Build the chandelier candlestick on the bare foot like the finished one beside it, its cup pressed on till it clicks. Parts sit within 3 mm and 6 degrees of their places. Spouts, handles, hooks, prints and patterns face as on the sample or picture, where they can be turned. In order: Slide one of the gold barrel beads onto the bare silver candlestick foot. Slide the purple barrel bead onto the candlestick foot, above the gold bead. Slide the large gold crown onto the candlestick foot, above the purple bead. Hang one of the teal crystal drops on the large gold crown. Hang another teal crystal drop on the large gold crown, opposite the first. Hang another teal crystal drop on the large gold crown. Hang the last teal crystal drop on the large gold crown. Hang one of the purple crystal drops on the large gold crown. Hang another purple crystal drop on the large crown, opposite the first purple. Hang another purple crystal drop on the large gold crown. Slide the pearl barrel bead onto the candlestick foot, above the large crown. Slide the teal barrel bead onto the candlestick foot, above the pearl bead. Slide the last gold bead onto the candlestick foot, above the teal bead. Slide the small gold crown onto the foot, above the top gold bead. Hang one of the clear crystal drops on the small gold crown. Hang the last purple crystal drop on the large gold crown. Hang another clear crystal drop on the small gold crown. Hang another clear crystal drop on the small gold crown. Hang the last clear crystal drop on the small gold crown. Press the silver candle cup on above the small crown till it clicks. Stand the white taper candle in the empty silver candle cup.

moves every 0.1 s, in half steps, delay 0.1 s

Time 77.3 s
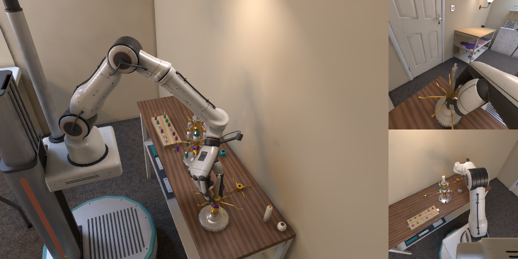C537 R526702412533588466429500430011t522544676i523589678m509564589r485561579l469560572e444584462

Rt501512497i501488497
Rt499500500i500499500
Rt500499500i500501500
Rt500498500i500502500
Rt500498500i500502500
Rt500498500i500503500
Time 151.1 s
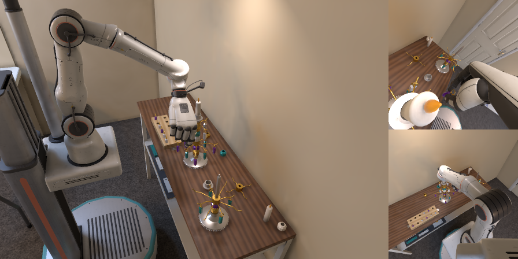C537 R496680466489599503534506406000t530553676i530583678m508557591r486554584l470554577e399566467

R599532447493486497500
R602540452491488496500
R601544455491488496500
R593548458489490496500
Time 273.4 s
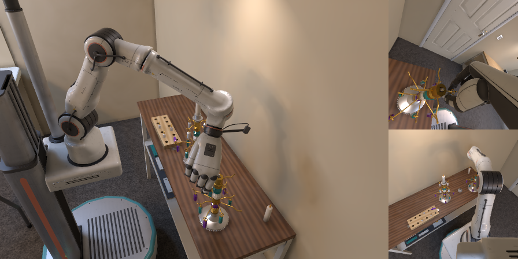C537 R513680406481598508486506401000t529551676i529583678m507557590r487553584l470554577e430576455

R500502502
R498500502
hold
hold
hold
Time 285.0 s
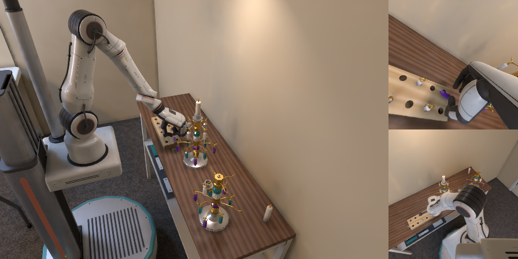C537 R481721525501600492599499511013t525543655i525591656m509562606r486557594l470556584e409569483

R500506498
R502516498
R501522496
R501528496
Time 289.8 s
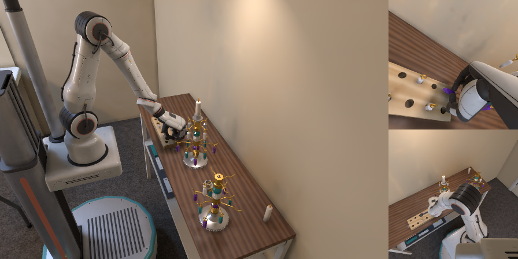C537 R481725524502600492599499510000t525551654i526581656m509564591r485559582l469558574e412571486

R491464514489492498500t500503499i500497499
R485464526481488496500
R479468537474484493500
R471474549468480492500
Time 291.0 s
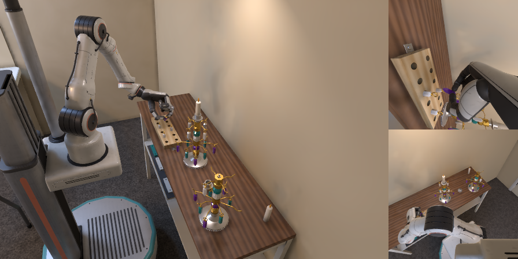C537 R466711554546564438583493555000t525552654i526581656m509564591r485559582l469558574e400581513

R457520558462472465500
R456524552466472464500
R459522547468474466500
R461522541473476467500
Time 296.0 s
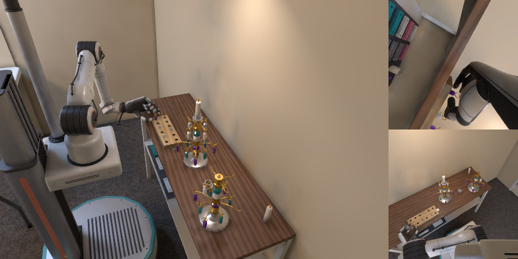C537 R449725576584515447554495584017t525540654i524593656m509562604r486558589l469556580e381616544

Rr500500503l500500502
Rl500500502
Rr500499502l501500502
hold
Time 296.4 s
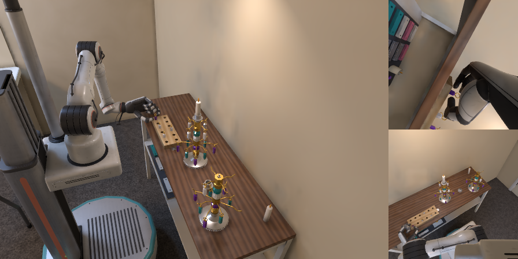C537 R449725576584515447554495584017t525540654i524594656m509562605r486558592l469556583e381616544

Rr500499501l501499501
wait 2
R500498500
R496494501
R491490504
R485486507
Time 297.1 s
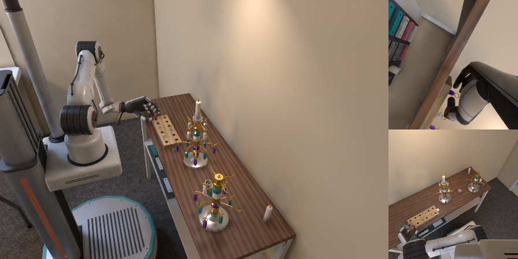C537 R448724576584515447554495584017t525540654i524594656m509562605r486557593l470555584e381615543

R482480512
R478476513
R482478510
R487486507
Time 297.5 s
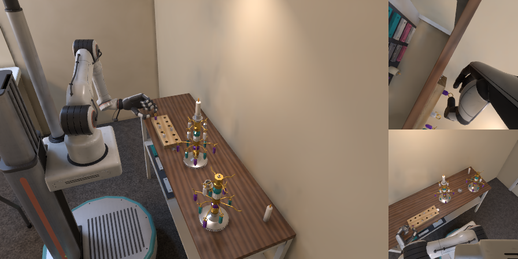C537 R444720579584515447554495584017t525540654i524594656m509562605r486557593l470555584e379613542

hold
R500498498
R503500495
R504500497
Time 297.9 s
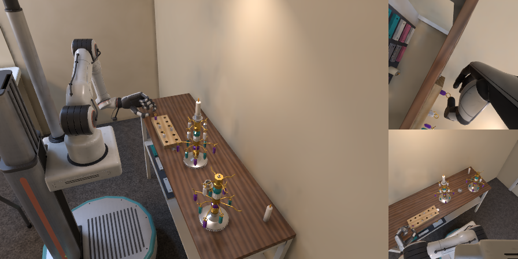C537 R443719579584515447554495584017t525540654i524594656m509562605r486557593l470555584e378612542

hold
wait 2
Rt500499502i500502503
Rt500491511i498513513
Rt499472521i496533521
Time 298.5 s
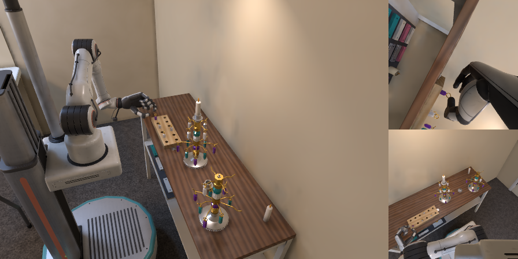C537 R443719579584515447554495584018t525539656i524595659m509562605r486557593l470555584e378613542

Rt498457519i497545516
Rt499456509i500538506
Rt498472500i502518499
Ri501507498
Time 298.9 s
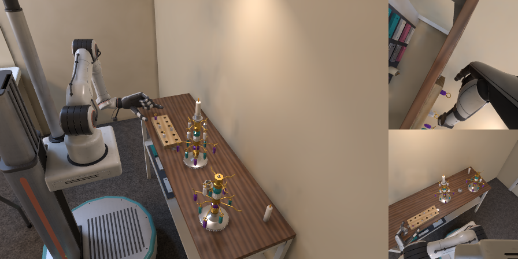C537 R443719579584515447554495584090t523492677i521644677m509562605r486557593l470555584e378613542

Rt498496499i500503499
hold
Rt500499500
R500498498502502502500t500508501i499489502
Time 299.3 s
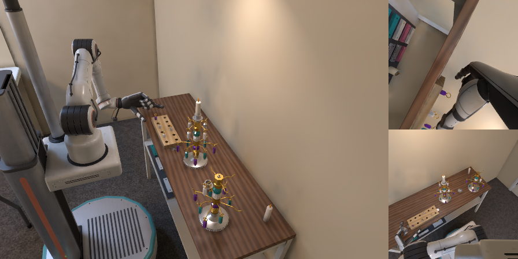C537 R443719579584515447554495584100t521484675i522648676m509562605r486557593l470555584e378613542

R502496498503504505500t500512501i499484502
R504494497506504511500t500512501i500483502
R505490497512506518500t500511500i500487500
R505486497517510523500t500513500i500488500m500500501
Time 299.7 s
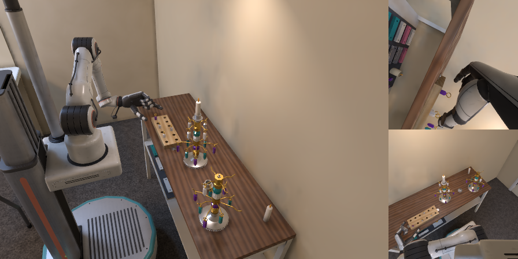C537 R444719579581521446556495583078t521497677i521631678m509562605r486557593l470555584e379610540

R507484496523514530500t500513500i500489500
R509484494527516533500t500513500i500488500
R511480494532518536500t500512500i500488500
R511478492534518536500t500511500i500488500
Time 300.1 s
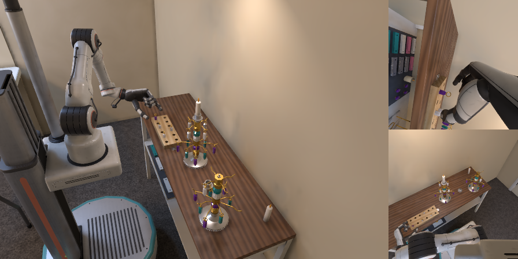C537 R445718578568548444566495575055t521512677i521616678m509562606r486557593l470555584e384599533

R512478491538520537500t500510500i500488500
R514478489540520537500t500510500i500488500
R514480489542520536500t500510500i500488500
R514480487544520534500t500510500i500494500
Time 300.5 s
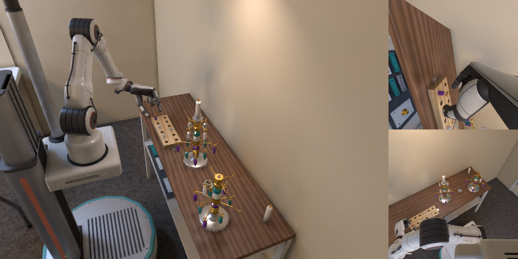C537 R446715577543578454577495564035t521525677i521601678m509562606r486557593l470555584e391585519

R513482485543520532500t500510500i500495500
R511484485544520528500t500504500i500493499m500500499
R511484485544520526500t502517496i503478494m500500496r500501497l500501498
R509486486541518522500t500503500i500500499m499500500r500500501l501500500
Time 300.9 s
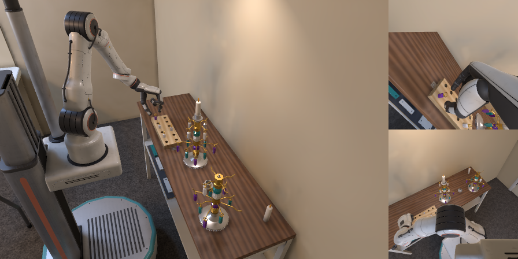C537 R447713576518596479587495549021t521535677i522593678m509561605r486557593l470555584e396575503

R509488486539516519500t501508499i501496499m499500500r500500499l501500500
R507492486534514515500t499495502i498512503m500500502r500500502l501500502
R504494489527510511500m500500501r500500501l500500501
R502496491520508508500
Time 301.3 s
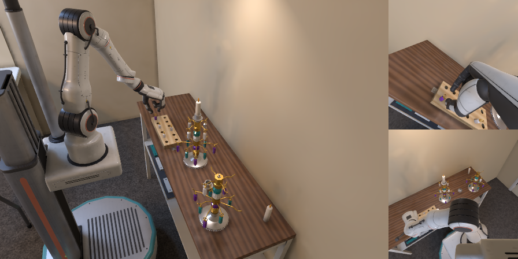C537 R448711575503600505592495538013t522541676i522590677m509562605r486557593l470555584e397570492

R503496495513506505500
hold
R501498496502502500500
hold
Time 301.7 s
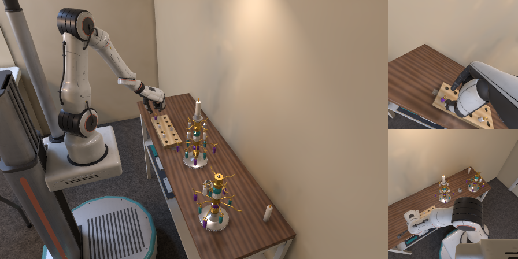C537 R449710575500599513594495535018t522539677i522593678m509562606r486557594l470555585e397569489

Ri500501500
hold
Rm499500500
hold
Rt508504500i506498500m498497491r500498492l501499493
Ri505498500m499498490
Ri505498500m500498490r500498492l501499494
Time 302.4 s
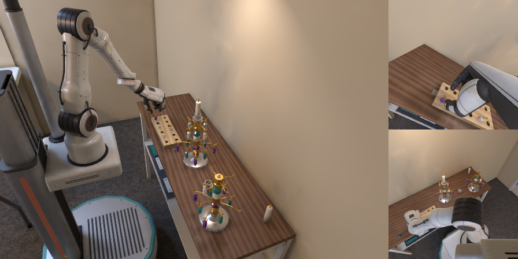C537 R449710574500599514594495534015t526540677i525593678m507560601r486556590l470555581e397569488

Ri503499500m501497492r500498495
hold
hold
hold
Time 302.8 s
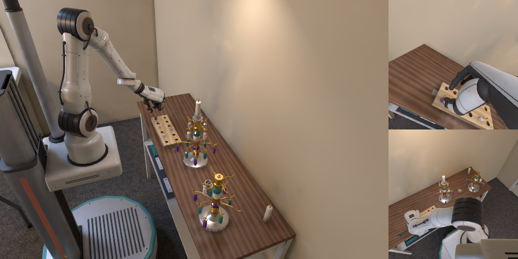C537 R449710574500599514594495534011t529542677i529592678m508557591r486554584l470554577e397569488

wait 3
R500502498
R500506500
R500518500
R500528498
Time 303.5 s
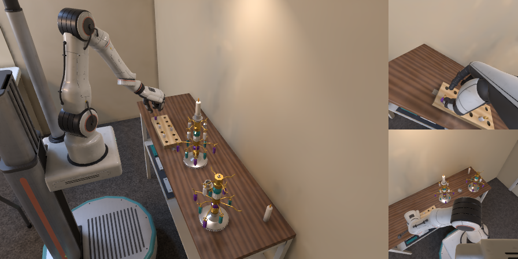C537 R449712575500599514594495534011t529542677i530592678m508557591r486554584l470554577e398569489

R499536496
R500538498
R500532498
R500526498
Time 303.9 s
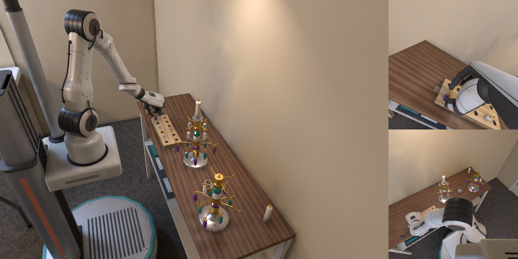C537 R449720575500599513594495534011t529542677i530592678m508557591r486554584l470554577e400572496

R500516498
R500506498
hold
hold
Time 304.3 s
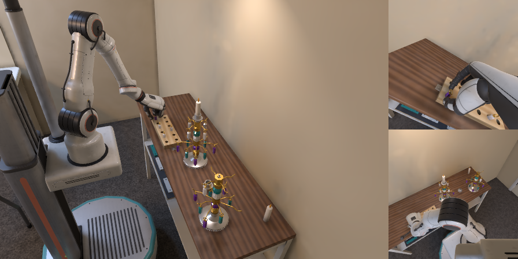C537 R449723575500599513594495534011t529542677i530592678m508557591r486554584l470554577e401573499

hold
Rt500509500i500491500
hold
hold
hold
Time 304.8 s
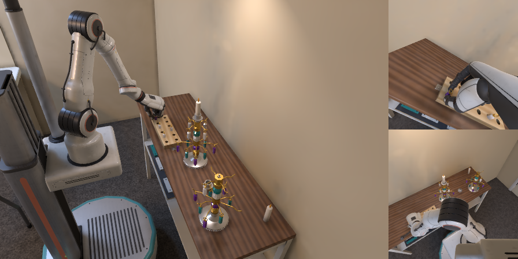C537 R449723575500599514594495534000t529550677i530584678m508557591r486554584l470554577e401573499

Ri500498500
Rt500502501i501497500
Rt500503501i501496500
Rt499504500i500495499
hold
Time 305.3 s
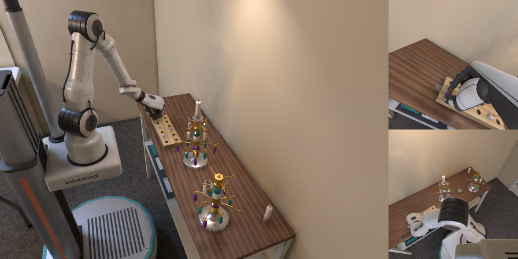C537 R449723575500599514594495534000t529550678i531583679m508557591r486554584l470554577e401573499

Rt500504497i499496498
hold
hold
R502496498
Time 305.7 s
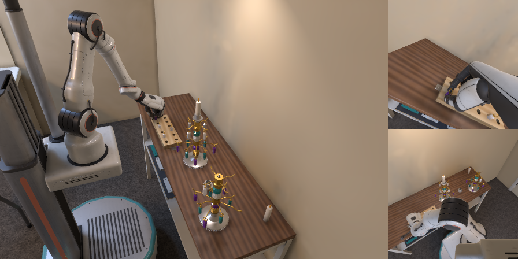C537 R449723575500599513594495534000t529550677i530582678m508557591r486554584l470554577e401573499

R502492498
R500484498
R500478498
R500470500
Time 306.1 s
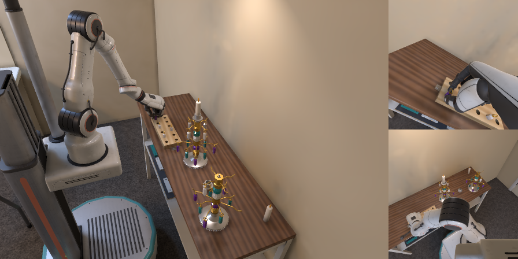C537 R449721574500599514594495534000t529550677i530582678m508557591r486554584l470554577e401573498

R502466498
R502462491498500502500
R506460480495500505500
R514458469493502506500
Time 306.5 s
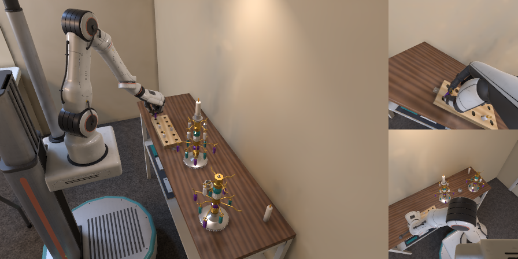C537 R449715574500599513594496534000t529550677i530582678m508557591r486554584l470554577e399570492

R519458455491504508500
R523458444489504508500
R525462436488504509500
R527464425486504511500
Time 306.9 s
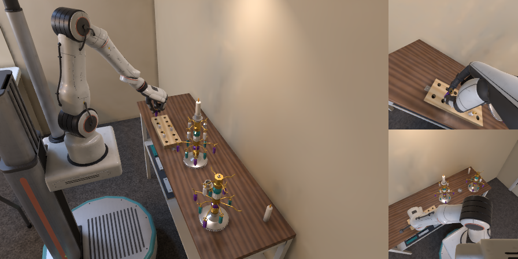C537 R453706565495600508595502532000t529550677i530582678m508557591r486554584l470554577e396567480

R530464418488504513500
R532462410488504513500
R534464405488504513500
R535466403488504513500
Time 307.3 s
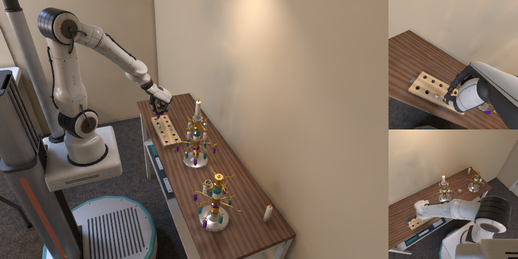C537 R459698547487599500595513528000t529550677i530582678m508557591r486554584l470554577e391565467

R536466399488502513500
R535464393488500513500
R537464390489498515500
R538464386491498514500
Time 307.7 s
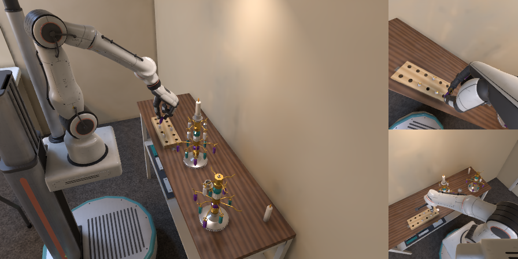C537 R466690525477597493594524526000t529550677i530582678m508557591r486554584l470554577e384565460

R537466384490496512500
R534466379492496510500
R534464377493496507500
R533464373493496506500
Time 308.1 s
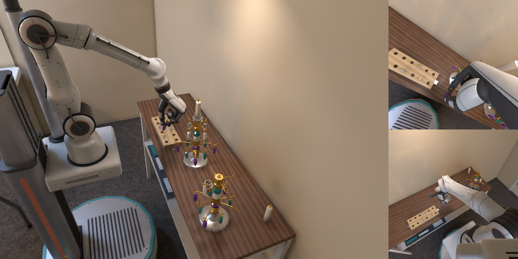C537 R473682500469594489590533527000t529550677i530582678m508557591r486554584l470554577e378565460

R534466366493496506500
R535468364
R537470364496498503500
R537472362
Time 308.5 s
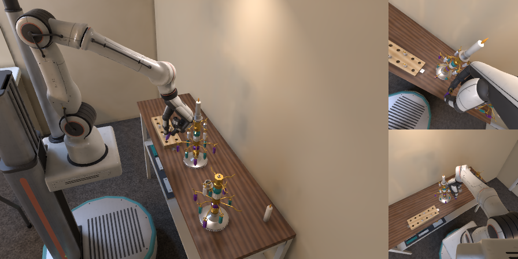C537 R480675472466593486589536529000t529550676i530582678m508557591r486554584l470554577e378565463

R539474361498498500500
R541476361
R543480360498500498500
R543484362498500498500
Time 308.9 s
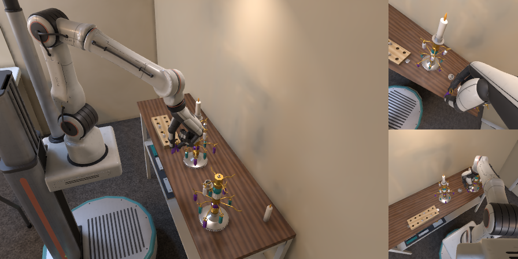C537 R489669443467593487588536530000t529550676i530582678m508557591r486554584l470554577e389565463

R544486366500500498500
R547490372500500498500
R550496377500498498500
R554502387499498496500
